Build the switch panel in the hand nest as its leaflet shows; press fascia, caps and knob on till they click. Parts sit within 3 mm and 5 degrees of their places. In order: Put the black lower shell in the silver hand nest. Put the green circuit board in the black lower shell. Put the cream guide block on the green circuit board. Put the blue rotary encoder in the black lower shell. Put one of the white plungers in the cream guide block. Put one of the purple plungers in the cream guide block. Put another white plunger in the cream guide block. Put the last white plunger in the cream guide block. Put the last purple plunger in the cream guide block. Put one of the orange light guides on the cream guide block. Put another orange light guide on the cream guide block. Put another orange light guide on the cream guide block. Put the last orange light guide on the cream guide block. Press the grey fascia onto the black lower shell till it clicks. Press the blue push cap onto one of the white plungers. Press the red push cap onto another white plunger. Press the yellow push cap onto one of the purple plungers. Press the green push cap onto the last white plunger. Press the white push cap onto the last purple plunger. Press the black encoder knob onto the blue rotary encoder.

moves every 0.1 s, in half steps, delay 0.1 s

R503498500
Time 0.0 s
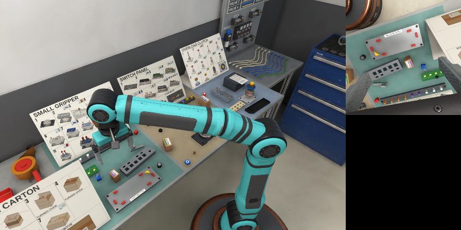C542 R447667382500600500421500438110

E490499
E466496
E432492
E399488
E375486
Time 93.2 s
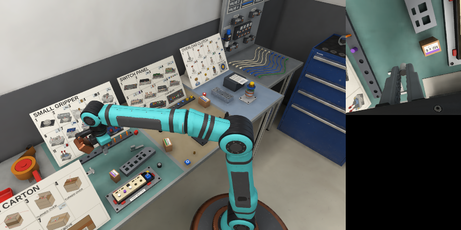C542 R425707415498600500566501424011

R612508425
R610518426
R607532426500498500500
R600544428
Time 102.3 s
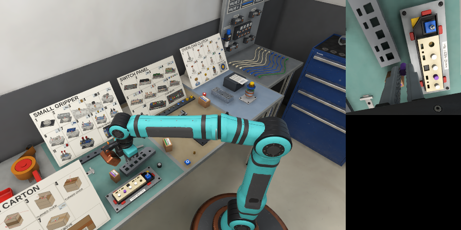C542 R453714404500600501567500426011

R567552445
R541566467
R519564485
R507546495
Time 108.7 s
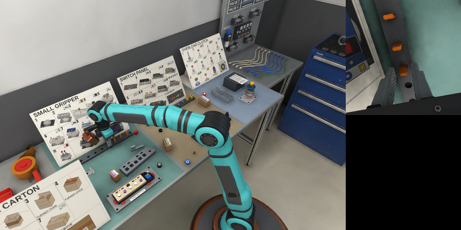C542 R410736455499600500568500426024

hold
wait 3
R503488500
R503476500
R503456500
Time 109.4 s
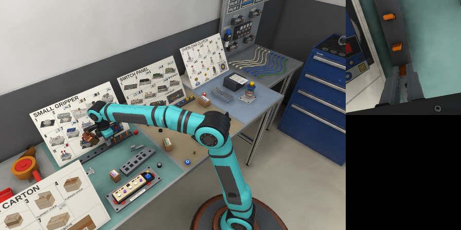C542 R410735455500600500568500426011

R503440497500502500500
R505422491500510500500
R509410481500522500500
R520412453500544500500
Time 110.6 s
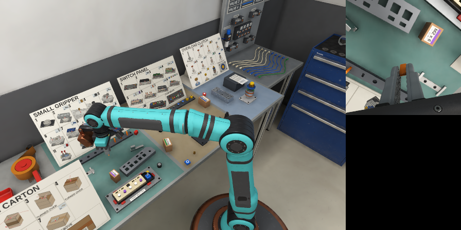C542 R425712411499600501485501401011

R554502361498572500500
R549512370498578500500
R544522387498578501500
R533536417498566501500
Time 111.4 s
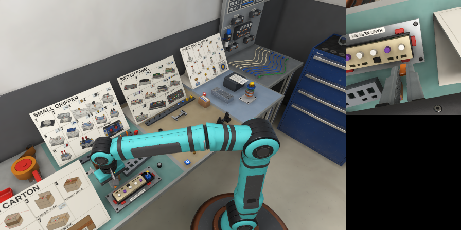C542 R436722382500600500426501432011

R503524500
hold
hold
hold
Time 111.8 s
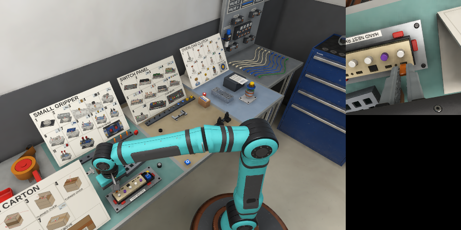C542 R436727382500600500426500432011

R501498499
R501502499
R501506499
R501508499
R503510500
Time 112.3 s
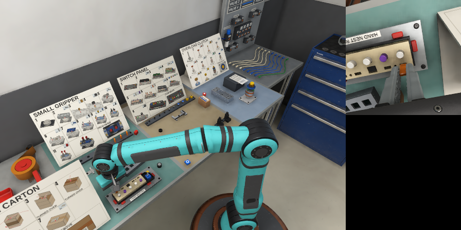C542 R436728381500600500426500432011

R503512500
R503516500
R503512500
R503508500
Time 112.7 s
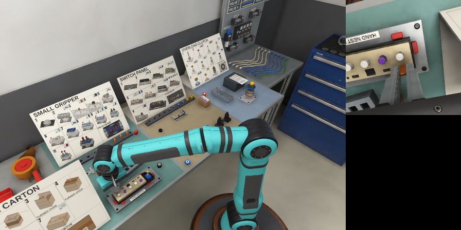C542 R436731381500600500426500432011

R501504499
hold
hold
R503498500
hold
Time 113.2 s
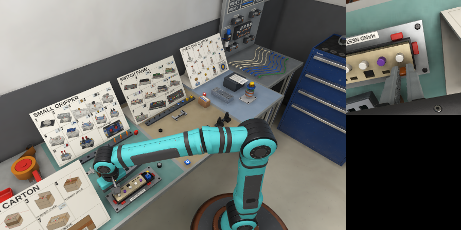C542 R436732381500600500426500432011

hold
R503498500500500500510
hold
hold
hold
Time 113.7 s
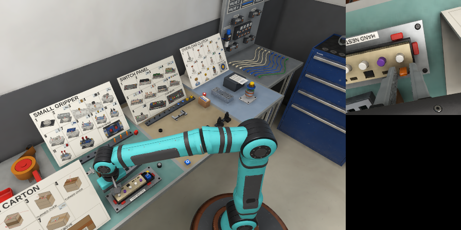C542 R436732381500600500426501432021

R501490499
R501480499
R503464500500502503500
R503446500
R501428511500514500500
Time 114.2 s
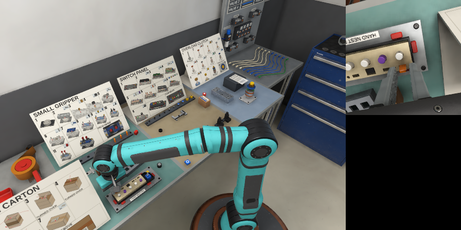C542 R436727381499600500426500433021

R495418533500532500500
R487428566500554500505
R478446602500570500500
R472468627500576500500
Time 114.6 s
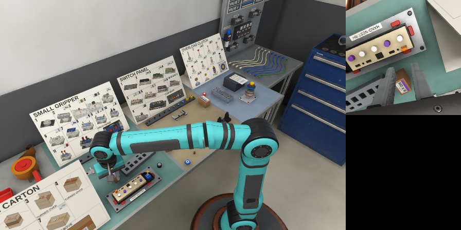C542 R434715391499600500410500455026

R467482642500574500500
R468492646500568500500
R467494646502564500500
R468498647502562500500
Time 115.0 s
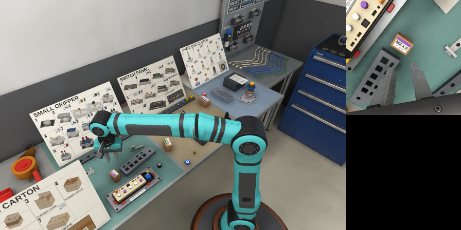C542 R428713416500600499400500498026

R467500647502562500500
R467504649502564500500
R467508648502570500500
R470520639502574499500
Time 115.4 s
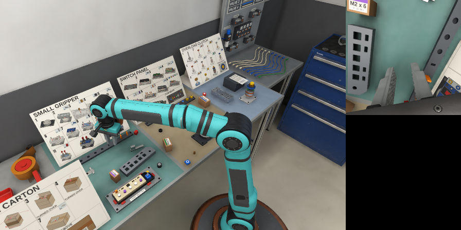C542 R421713443500600500407500537026

R473538622502578499500
R481554590503566501500
R489564554501546502500
R497554524501524501500
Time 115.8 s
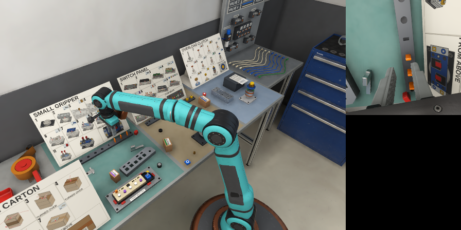C542 R417722460500600500430500571026

R501536507
R501516501
hold
hold
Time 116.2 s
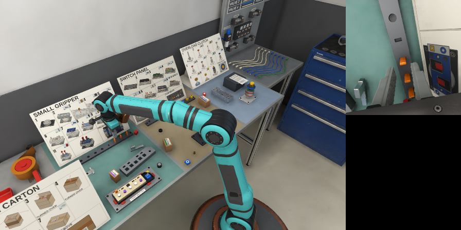C542 R417727462500600500433500574026

hold
R501506499
R503518497
R503534497
R504540498
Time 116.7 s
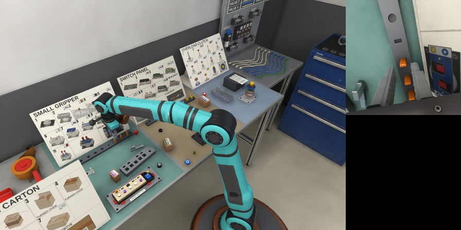C542 R417730461500600501433500574026

R503534500
R503522500
R503508500
R503504500
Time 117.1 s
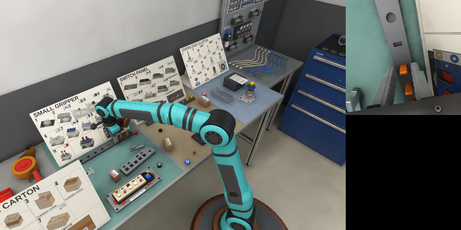C542 R417735461500600501433500574026

hold
hold
R503498500499500499474
hold
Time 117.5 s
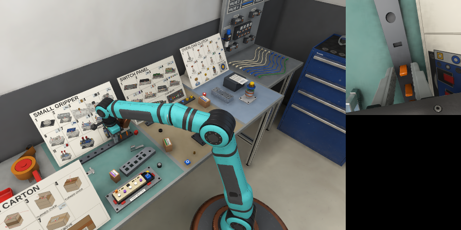C542 R417736461500600500433500574013

hold
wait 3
R501488499
R501476499
R501454499
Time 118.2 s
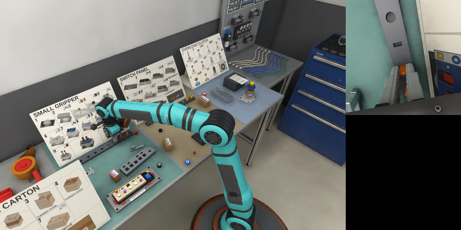C542 R417735461501600500433501574011

R504436498500498503500
R505414494499490501500
R509400484500478500500
R517398456500458500500
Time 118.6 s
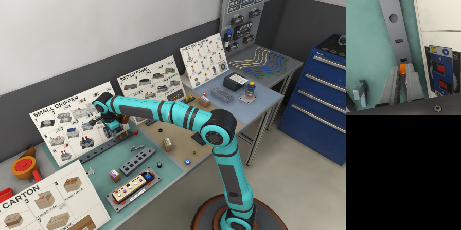C542 R417724461500600500430500572011

R526408424500440500500
R538434391500428500500
R546458370500424500500
R548480358500426500500
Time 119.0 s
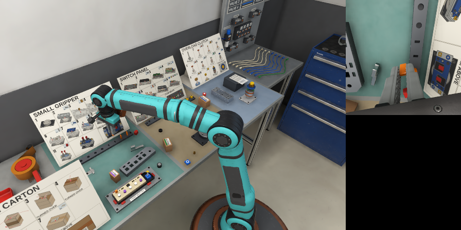C542 R422709447500600500409500542011

R550488355498430501500
R548494355498436501500
R551498355498436500500
R550502353498434500500
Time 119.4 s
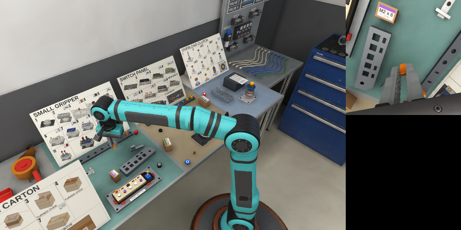C542 R430708421500600501400500501011

R550506356498428500500
R547518363498422500500
R543532377498420499500
R532552410498432499500
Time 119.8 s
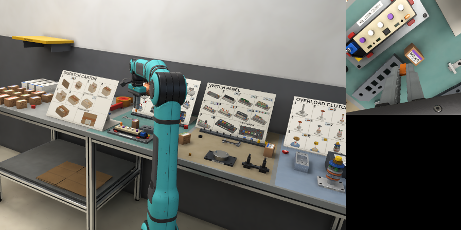C519 R457622609501600500425500566011

R455568459498452501500
R481576481501474502500
R494570492
R498548496
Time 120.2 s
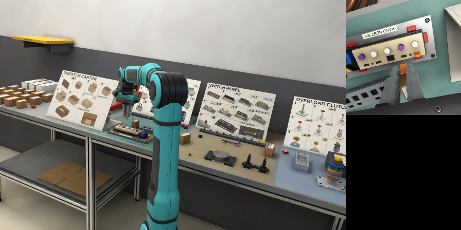C519 R449634602500600500409500542011

R501524497500500500500
R501508497
R501500497
hold
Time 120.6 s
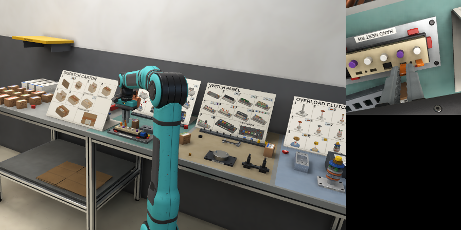C519 R449639602500600500409500542011

hold
R502500499
R502502499
R502506499
R501508497
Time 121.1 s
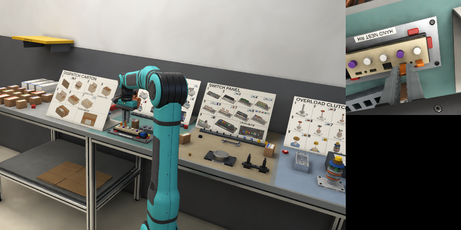C519 R449640602500600500409500542011

R501512497
R501512497
R499514498
R501512497
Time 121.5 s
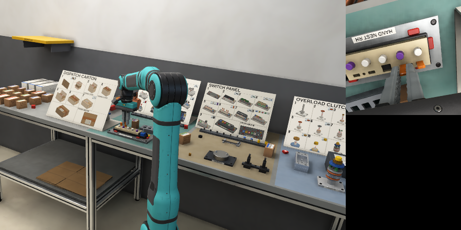C519 R449642602500600500409500542011

R501508497
R501504497
hold
hold
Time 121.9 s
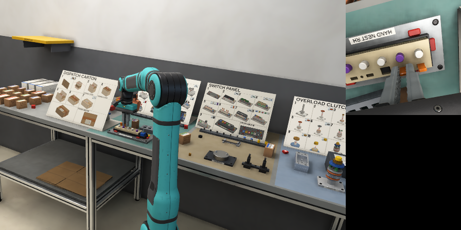C519 R449644602500600500409500542011

hold
R499498498500500500510
hold
hold
hold
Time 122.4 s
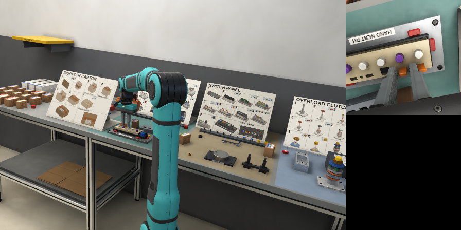C519 R449644602500600500409500542021

R501490497
R501480497
R501464497
R501444497500502500500
R513430505500514500500
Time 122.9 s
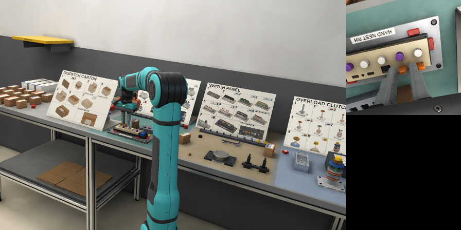C519 R449640602500600500409500542021

R530420517500532500500
R559428538500554500505
R588446558500570500500
R612468576500578500500
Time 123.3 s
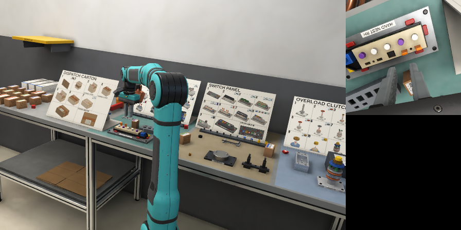C519 R455628606500600500421500561026

R625484583500574500500
R626492584501568499500
R627496583501562498500
R627498584501562498500
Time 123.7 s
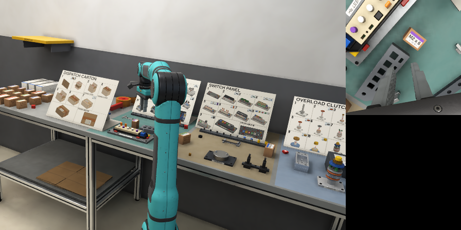C519 R476625621499600500455500589026

R626500585501562498500
R627504585501564498500
R626508585500570498500
R621520578500574498500
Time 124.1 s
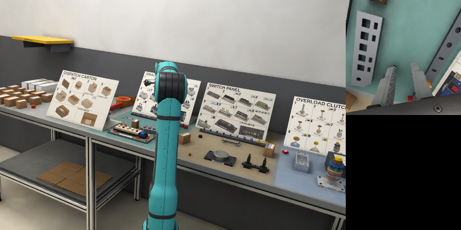C519 R498625637499600500492500600026

R607538570500576498500
R582554552502566498500
R548564533502546498500
R521556512502526499500
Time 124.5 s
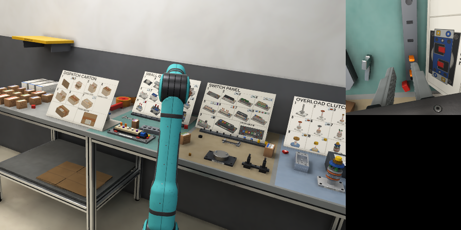C519 R516632649500600500535500594026

R507536501
R504516498
R501504497
hold
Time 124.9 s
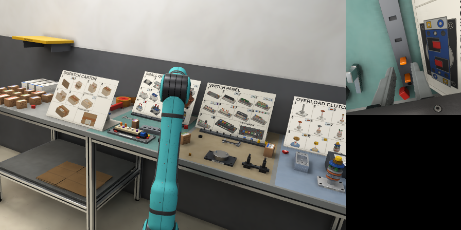C519 R518639650500600500542500591026

hold
hold
R501508497
R501518497
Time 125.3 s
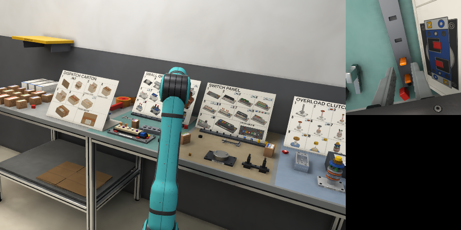C519 R518639650500600500542500591026

R501534497
R501540497
R501536497
R501522497
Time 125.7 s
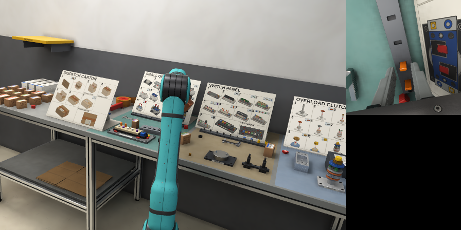C519 R518647650500600500542500591026

R501508497500498500500
R500502496
hold
hold
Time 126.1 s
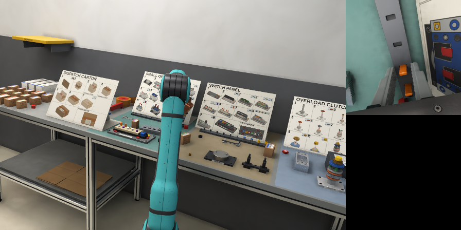C519 R518648649500600500541500591026

R501498497500500500474
hold
hold
hold
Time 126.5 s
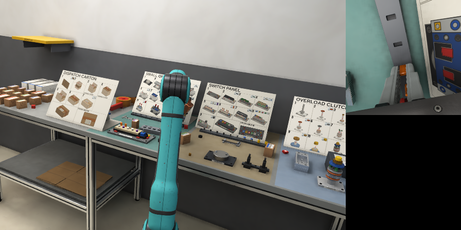C519 R518648649500600500541500591011

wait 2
R499488498
R499478498
R499456498
R501438497
R497414493500492500500
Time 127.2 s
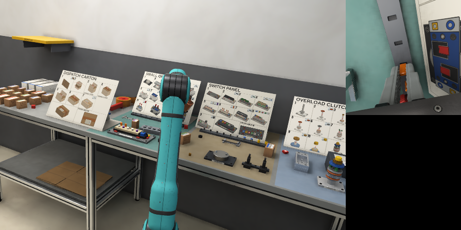C519 R517640649500600500541500591011

R489400485500480500500
R468398468500460500500
R446408446500442500500
R421434421500428500500
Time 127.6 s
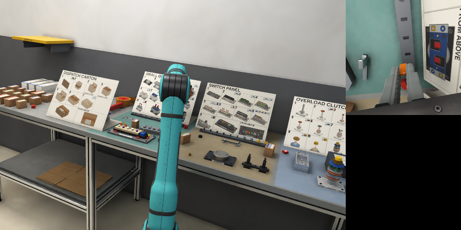C519 R511624644500600500516500599011

R405458405500422500500
R394478395500424500500
R392488392500430500500
R392494392500434502500
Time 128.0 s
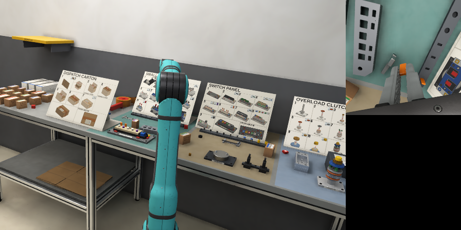C519 R492620626501600501471500596011

R393498393500436502500
R392502393499432502500
R393506394499428502500
R400518399499422502500
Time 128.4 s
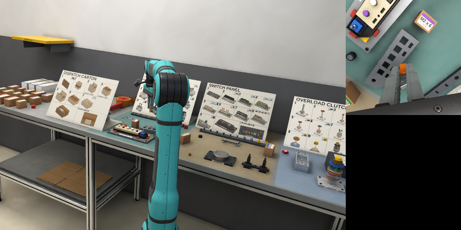C519 R476620609501600501438500579011

R411532410499420502500
R435552435499432501500
R458568459498452501500
R482574483498474501500
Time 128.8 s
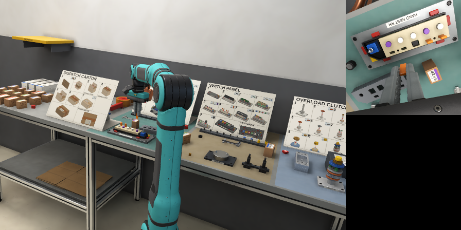C519 R463628597501600500411500546011

R494568492
R498548496
R501526497
R501508497
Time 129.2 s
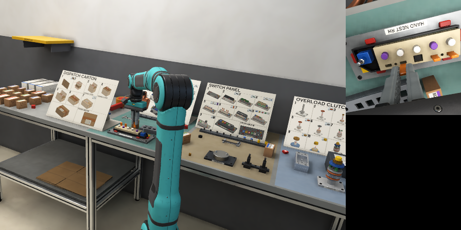C519 R462639596500600499409501542011

hold
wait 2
R499500498
R499502498
R501506497
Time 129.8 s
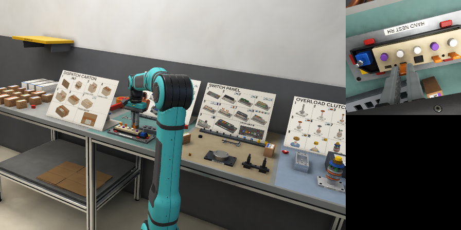C519 R462639596500600500409500542011

R501508497
R501512497
R501512497
R501512497
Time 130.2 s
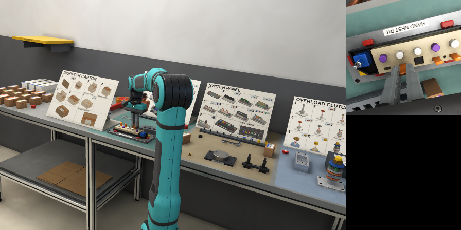C519 R462641596500600500409501542011

R501510497
R501508497
hold
hold
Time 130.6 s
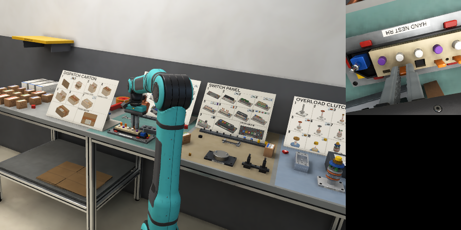C519 R462644596500600500409501542011

R501498497
hold
hold
R499498498501500502510
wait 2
